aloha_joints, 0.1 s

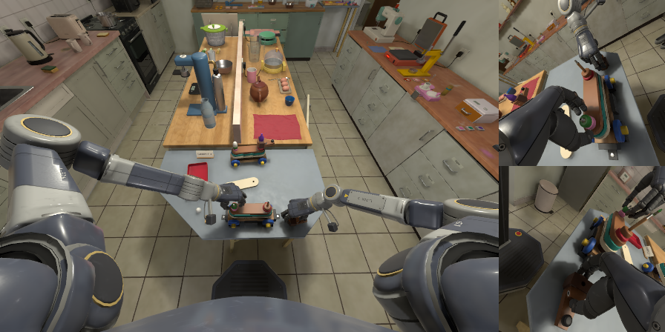R joints 61 65 -134 79 -58 35 83, 349 -201 33, 0 0 -100, -1 100 0, 45, tips 15 16 124, 24 76 125, 6 76 125, -10 42 56, -22 42 51. L joints 35 86 -138 105 31 -12 48, 369 62 142, 0 0 -100, -37 93 0, 36, tips 15 -21 124, 24 -72 125, 6 -72 125, -10 -40 66, -22 -39 59. Torso joints 758. Base. Head 0 54. Camera 106 0 789, 58 0 -82, 0 -100 0
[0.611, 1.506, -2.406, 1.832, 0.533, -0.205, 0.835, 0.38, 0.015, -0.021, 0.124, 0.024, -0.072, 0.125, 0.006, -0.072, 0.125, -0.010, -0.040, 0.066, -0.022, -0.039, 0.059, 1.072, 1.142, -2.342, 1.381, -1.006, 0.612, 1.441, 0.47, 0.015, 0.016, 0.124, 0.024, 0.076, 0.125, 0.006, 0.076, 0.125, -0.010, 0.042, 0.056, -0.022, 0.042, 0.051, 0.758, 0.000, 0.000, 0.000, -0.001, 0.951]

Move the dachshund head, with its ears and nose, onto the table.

[0.608, 1.508, -2.405, 1.831, 0.535, -0.205, 0.836, 0.36, 0.015, -0.023, 0.124, 0.024, -0.070, 0.125, 0.006, -0.070, 0.125, -0.010, -0.040, 0.065, -0.021, -0.039, 0.058, 1.077, 1.136, -2.338, 1.374, -1.001, 0.620, 1.430, 0.31, 0.015, 0.032, 0.122, 0.023, 0.067, 0.124, 0.006, 0.068, 0.123, -0.010, 0.042, 0.056, -0.022, 0.042, 0.050, 0.758, 0.000, 0.000, 0.000, -0.002, 0.949]
